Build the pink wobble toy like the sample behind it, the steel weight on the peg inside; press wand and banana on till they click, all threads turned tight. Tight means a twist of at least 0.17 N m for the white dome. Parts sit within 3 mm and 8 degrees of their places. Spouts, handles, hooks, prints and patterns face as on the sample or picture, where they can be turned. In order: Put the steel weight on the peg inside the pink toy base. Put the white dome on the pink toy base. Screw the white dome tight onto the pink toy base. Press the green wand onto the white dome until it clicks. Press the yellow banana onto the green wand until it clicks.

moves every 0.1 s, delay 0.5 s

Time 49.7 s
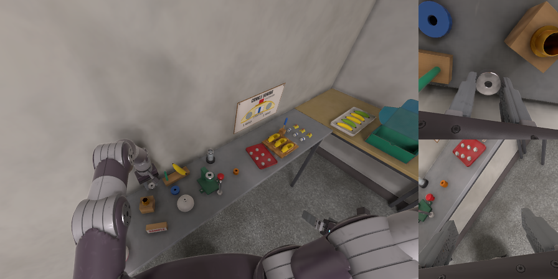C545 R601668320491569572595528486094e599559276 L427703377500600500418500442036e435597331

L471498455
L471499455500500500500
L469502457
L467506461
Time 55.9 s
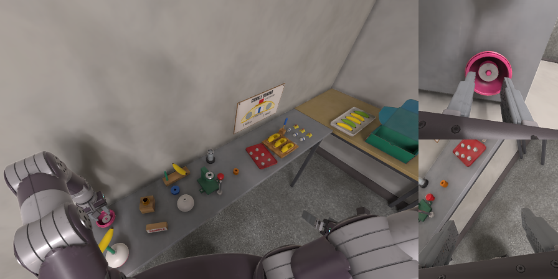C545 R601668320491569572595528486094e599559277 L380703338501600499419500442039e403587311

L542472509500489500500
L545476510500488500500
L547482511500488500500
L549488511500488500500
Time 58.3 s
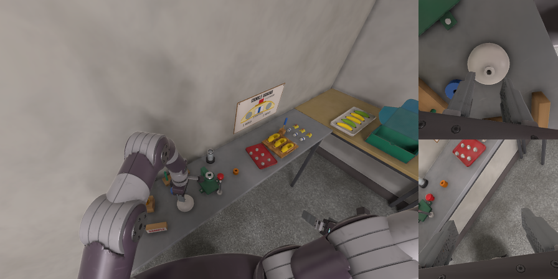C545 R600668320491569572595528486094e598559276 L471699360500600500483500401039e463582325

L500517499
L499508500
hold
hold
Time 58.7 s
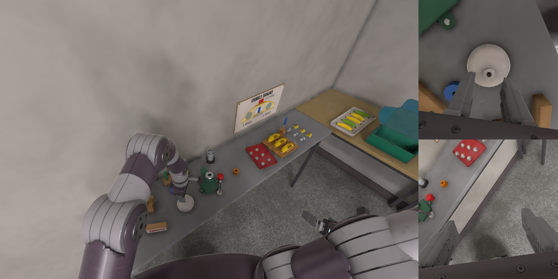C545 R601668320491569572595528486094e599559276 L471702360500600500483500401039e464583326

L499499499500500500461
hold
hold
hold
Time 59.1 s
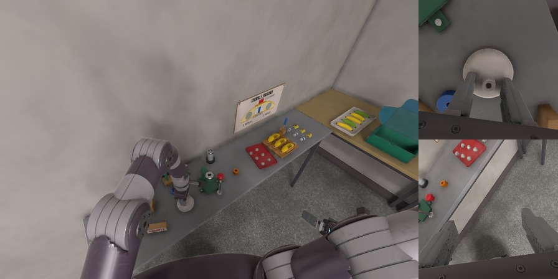C545 R601668320491569572595528486094e599559276 L471709359500600500484500401039e464590328

hold
hold
L500493499
L498486499500499499500
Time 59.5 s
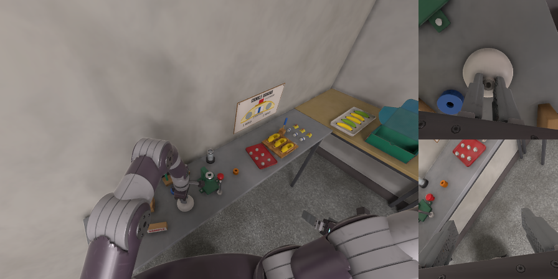C545 R601668320491569572595528486094e599559276 L471708359500600500484500401018e464590328

L490476496500496499500
L481468493500492500500
L472463490500489500500
L467462488499487500500
L463465487499486501500
L460469486499485501500
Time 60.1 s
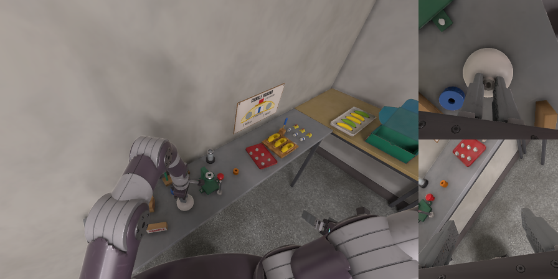C545 R601668320491569572595528486094e599559276 L470705359500600500485500401018e464588327

L457475484499485501500
L454481483500485500500
L451488483500485500500
L450494482499485501500
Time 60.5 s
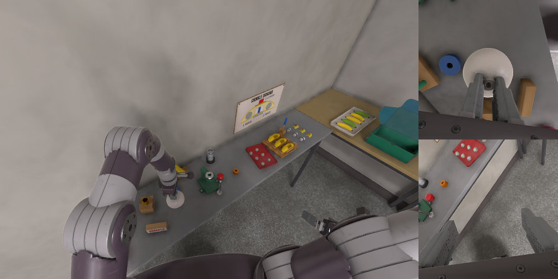C545 R601668320490569572595528486094e599559276 L459690355501600500501500400018e456574322

L450498482499486501500
L450500482500486501500
L450502482500486501500
L450504482500486501500
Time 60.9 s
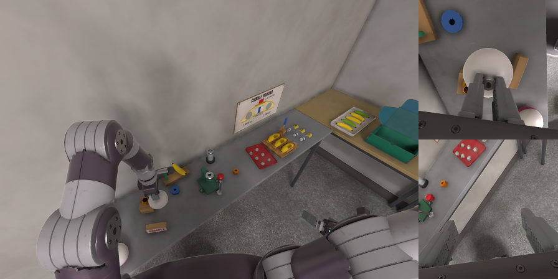C545 R601668320490569572595528486094e599559276 L441680349501600501522500403018e445564315

L451509483500486501500
L452515483500485501500
L453521484499485501500
L456523485500486501500
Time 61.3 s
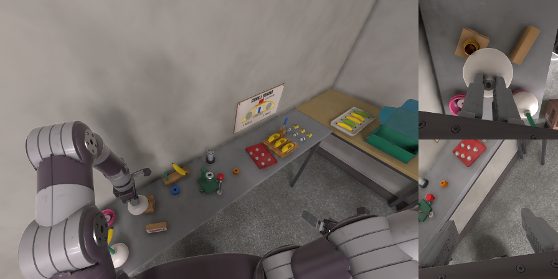C545 R601668320490569572595528486094e599559276 L420680342501600500542500409018e432562310

L464521487500489501500
L474516490500492501500
L486509494
L494503498500498500500
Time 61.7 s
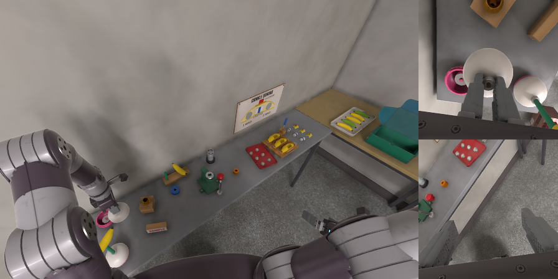C545 R601668320490569572595528486094e599559277 L403683336501600501558500418018e419566307

L499500499
hold
hold
L494504505500500501500
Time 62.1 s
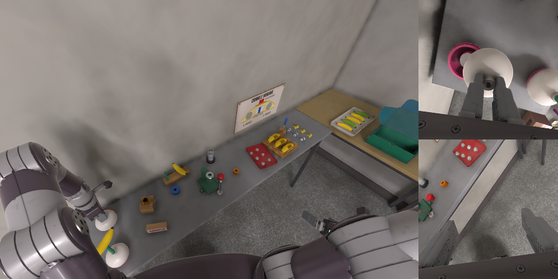C545 R601667320491569572595528486094e599559276 L387692331500600500571500429018e408574306

L488508512
L485509516
L486509515500500501500
L490510510
L494510505
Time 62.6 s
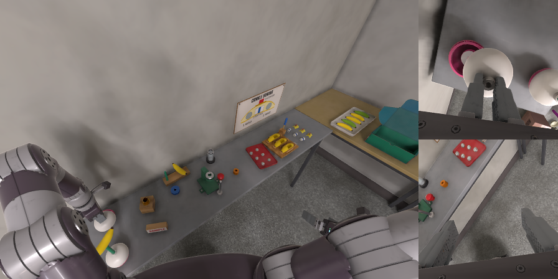C545 R601668320491569572595528486094e599559276 L386692331500600500572500430018e407575305

L497506502
L499502500500500500500
hold
hold
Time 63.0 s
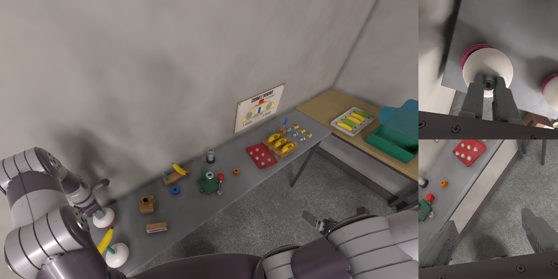C545 R601667320491569572595528486094e599559276 L381696336500600499572500430018e405581308

hold
hold
L500501499
L500504499
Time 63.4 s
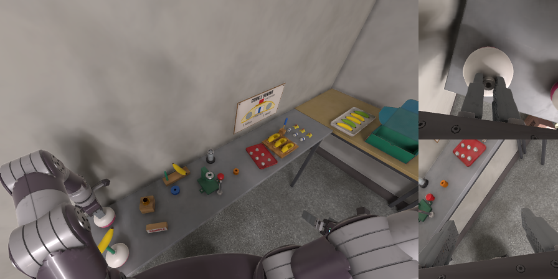C545 R601667320491569572595528486094e599559276 L379699338499600499572500430018e404584310

L500506499500513500500
L500506499500535500500
L501506500500551499500
L501506500500557499500
L501505499500558499500
L501505499500558499500
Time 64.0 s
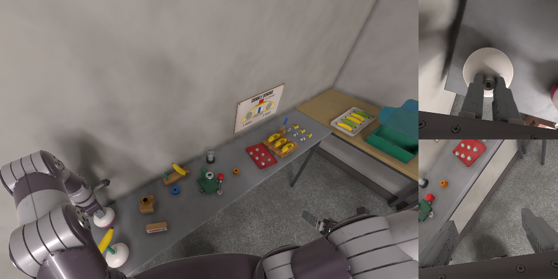C545 R601668320491569572595528486094e599559277 L379700338499600499570500429018e404585310

L501506499500558498500
L501506499500558498500
L501506499500558499500
L501506498500558499500
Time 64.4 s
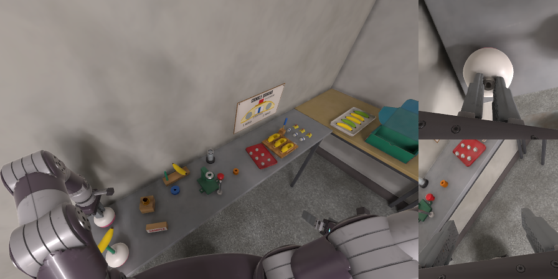C545 R601668320491569572595528486094e599559277 L379700339498600500506501400018e404585310

L502506498500558499500
L502506498500558499500
L501507498500559499500
L501507498500558499500
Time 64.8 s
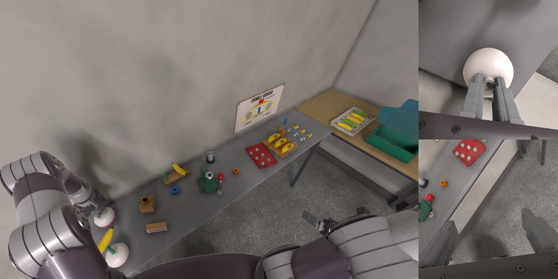C545 R601668320491569572595528486094e599559277 L379700339499600501431500428018e403585310

L501507497500558499500
L501507497500558499500
L501507497500558499500
L501507497500558499500
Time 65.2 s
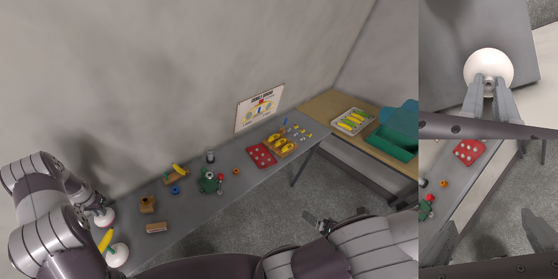C545 R601668320491569572595528486094e599559277 L379700339499600502400500493018e403585310

L501507497500546499500
L500506497499524499500
hold
hold
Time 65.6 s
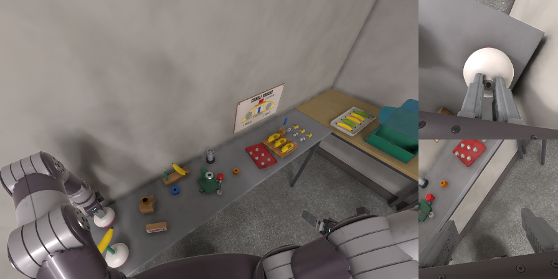C545 R601668320490569572595528486094e599559277 L379700339500600501428499569018e403585310

L500499499500500500516
L500499498499496499500
L500499499499477499500
L501500499499456500500
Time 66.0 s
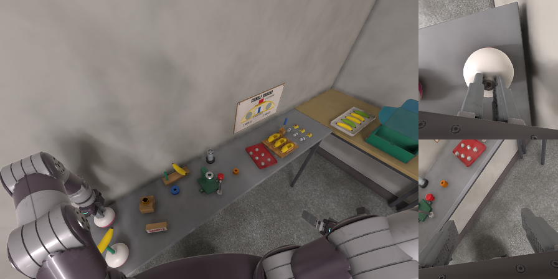C545 R601668320490569572595528486094e599559277 L379700339501600501482499598018e403585310

L501499499499445501500
L500499499500443501500
L500499500500442501500
L500499500499442500500
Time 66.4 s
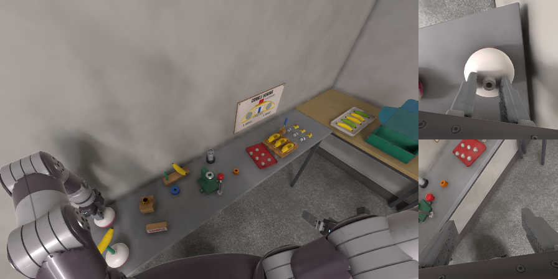C545 R601667320491569572595528486094e599559276 L380700338501600500476500597034e404585309

L500499500499442500500
L499500500499443501500
L499500500500443501500
L499500500500443501500
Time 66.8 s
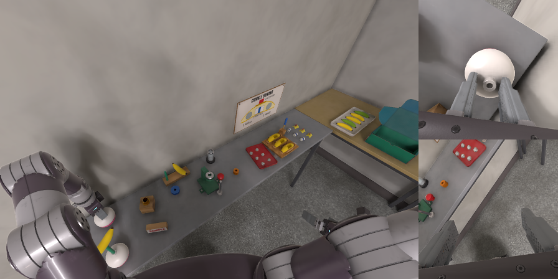C545 R601667320491569572595528486094e599559276 L380700338500600501415500552034e404585309

L499499499500442500500
L500499499500442500500
L499499499499442501500
L499499499499443501500
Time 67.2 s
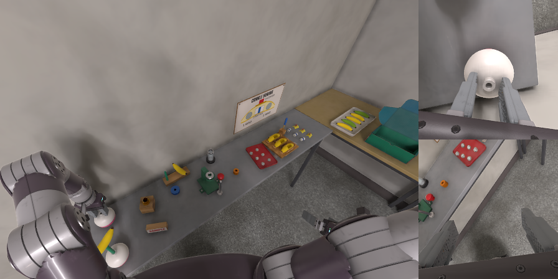C545 R601667320491569572595528486094e599559276 L380700338499600501404500472034e404585309

L499500499500443501500
L500500499500442500500
L500499499500442500500
L500499499499446501500
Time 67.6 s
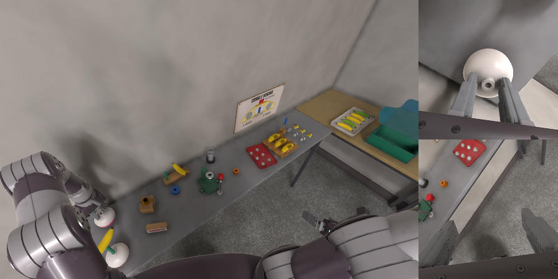C545 R601667320491569572595528486094e599559276 L380700338499600501457500410034e404585309

L500500499499466501500
L500500499500487500500
hold
L500499499
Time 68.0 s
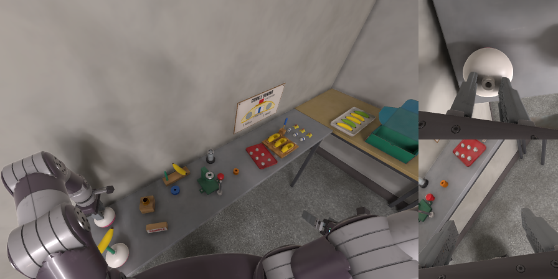C545 R601667320491569572595528486094e599559276 L379700338499600500528500404034e404585309

L500499499500500500491
hold
hold
L500501500
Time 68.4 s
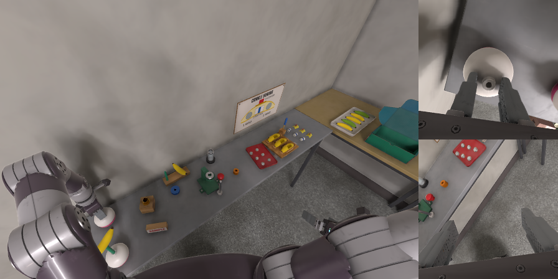C545 R601668320491569572595528486094e599559276 L379700338499600499572500430034e404585309

L500503499500500500475
hold
hold
L500503499
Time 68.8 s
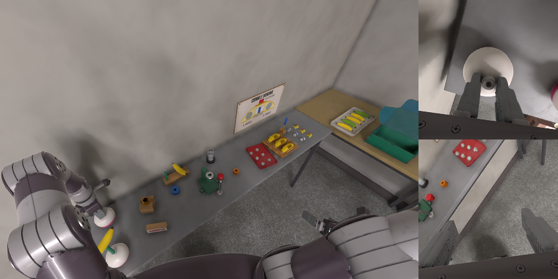C545 R601667320491569572595528486094e599559276 L379700338499600499572500430025e404585309

L500504499
L500505499
hold
hold
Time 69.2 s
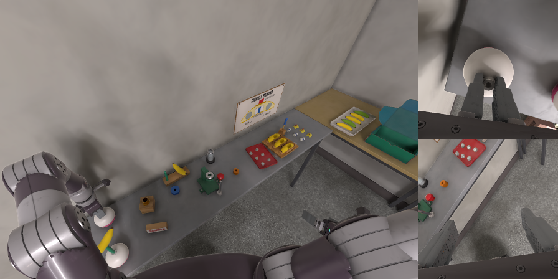C545 R601668320491569572595528486094e599559277 L379700338499600499572500430018e404586310

L500505499500504499500
L500505499500523499500
L500505500500544499500
L500505500500556499500
L501506500500558499500
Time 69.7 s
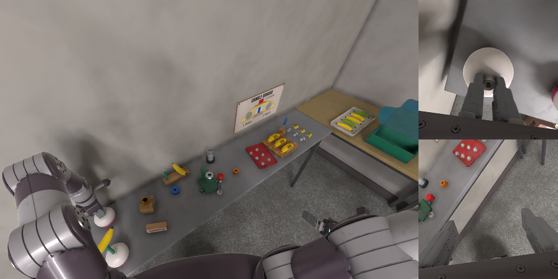C545 R601668320490569572595528486094e599559277 L379700339499600499572501430018e404586310

L501506500500558499500
L501506500500558499500
L501506499500558499500
L501506499500558499500
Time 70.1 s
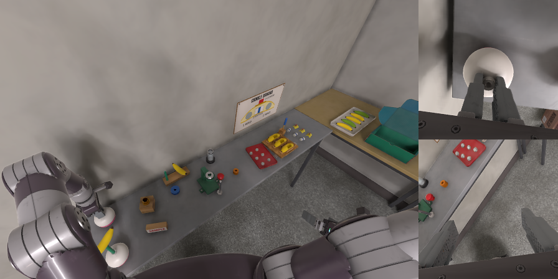C545 R601668320491569572595528486094e599559277 L379700339498600500547501412018e404586310

L502506499500559499500
L502506499500559498500
L502506498500558498500
L501507498500558499500
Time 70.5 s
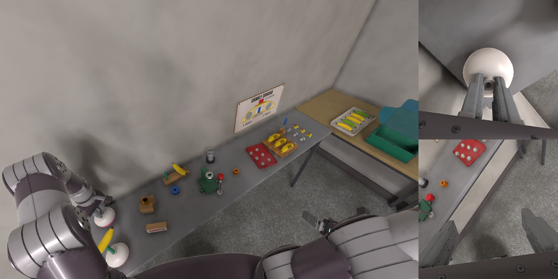C545 R601668320491569572595528486094e599559277 L379700339498600501466500406018e404586310

L501507498500558499500
L501507497500558499500
L501507497500558499500
L501506497500559498500
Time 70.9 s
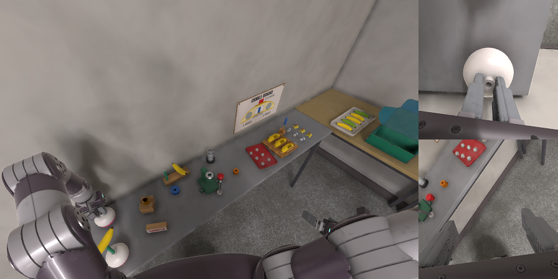C545 R601668320491569572595528486094e599559277 L379700339499600502407499463018e404586310

L500507497500559498500
L500507497500554499500
L500507497500534500500
L500507497499514500500
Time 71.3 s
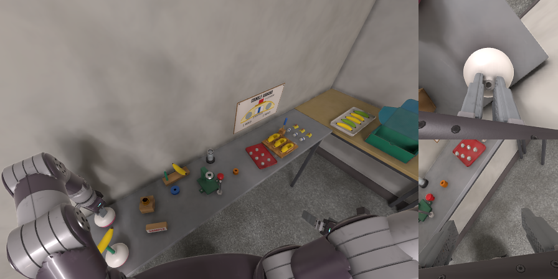C545 R601668320490569572595528486094e599559277 L379701339500600502410499543018e404586309

hold
hold
L499499499500500500512
L500497498499496499500
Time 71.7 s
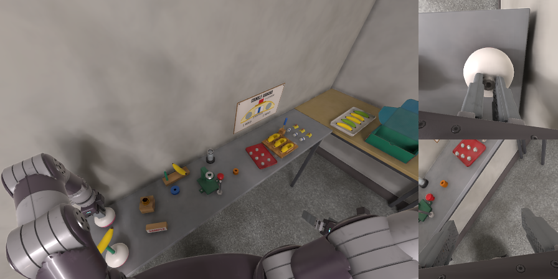C545 R601668320490569572595528486094e599559277 L380701339501600501470499595018e403586309

L499497499499477500500
L500499499499456500500
L501499500500445501500
L500499500500443501500
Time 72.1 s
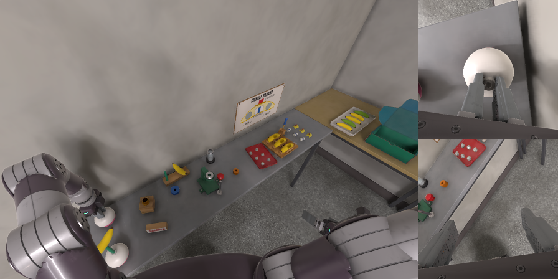C545 R601668320490569572595528486094e599559277 L380701339501600501482499598018e403586309

L500499500499442500500
L499500500499442500500
L499500500499443501500
L499500499500443501500
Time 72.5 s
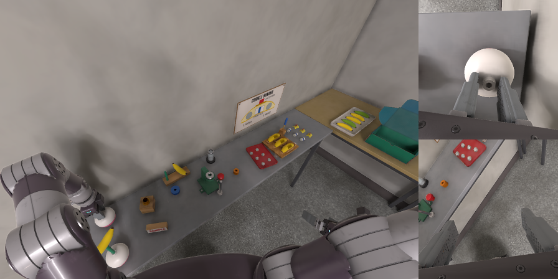C545 R601667320491569572595528486094e599559276 L380700338501600500452500587030e404585309

L500499499500443501500
L499499499500442500500
L499499499499442500500
L499500499499442500500
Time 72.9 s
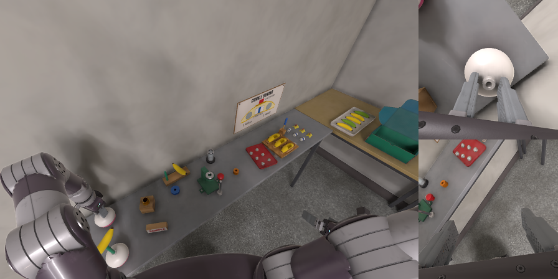C545 R601667320491569572595528486094e599559276 L380700339501600501403500523030e404585309

L500500499499442501500
L500500499500442501500
L499499499500443501500
L499499499500443501500
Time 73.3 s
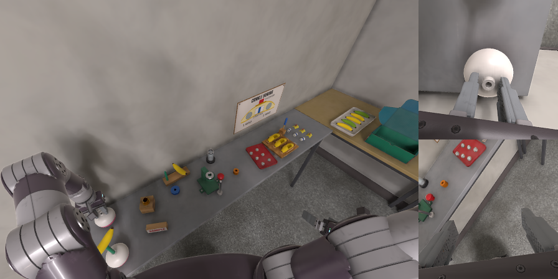C545 R601667320491569572595528486094e599559276 L380700339499600501417500444030e405585309

L500499499499443501500
L500499499500446500500
L500500499500466500500
L500500499500486500500
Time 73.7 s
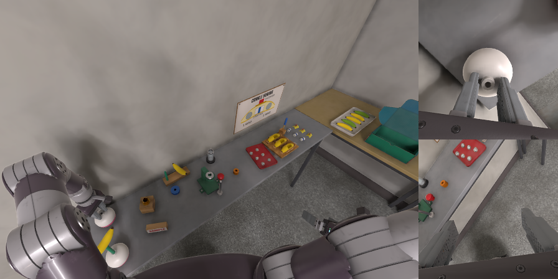C545 R601667320491569572595528486094e599559276 L380700338499600500487500401030e405585309

hold
hold
L500499499500501500495
L500502500
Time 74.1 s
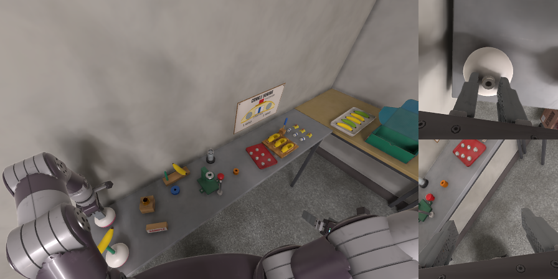C545 R601667320491569572595528486094e599559276 L380700338499600499563500422030e405586309

L500504500500500500475
hold
hold
L500503499
